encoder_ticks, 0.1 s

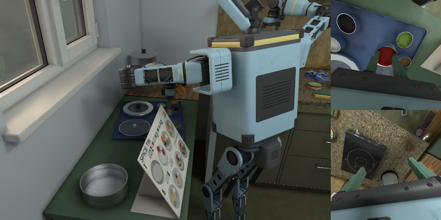R joints 13 117 11 98 119 -96 12, 354 -508 455, 0 0 -100, 0 100 0, 110. L joints 89 57 -97 127 -107 80 -47, 345 241 138, 0 0 -100, -88 47 0, 33. Torso joints 497. Base. Camera -797 912 832, 77 -43 -48, -49 -87 0
2195,3379,2173,3164,3396,953,2189,110,3065,2702,945,3488,835,2959,1514,33,497,0,0,2048

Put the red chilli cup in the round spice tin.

2195,3379,2173,3163,3396,954,2188,110,3063,2811,955,3505,846,2948,1471,42,497,0,0,2048
